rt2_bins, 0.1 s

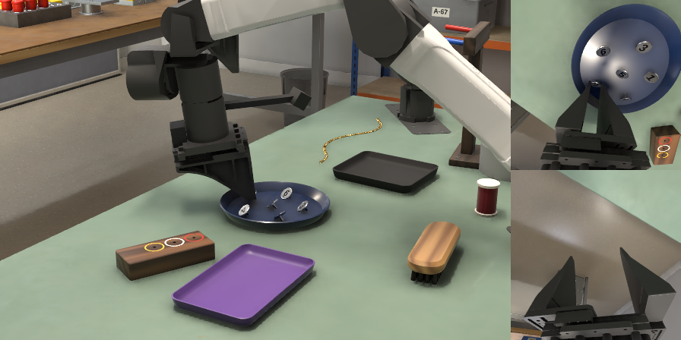R 398 -294 119, -1 2 -100, 5 100 2, 75. L 413 73 20, -14 -6 -99, 1 100 -6, 17. Camera 535 1170 448, -11 -93 -34, -99 12 -1

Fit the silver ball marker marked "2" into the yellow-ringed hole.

0 128 128 128 128 128 128 0 129 129 131 129 129 135 230
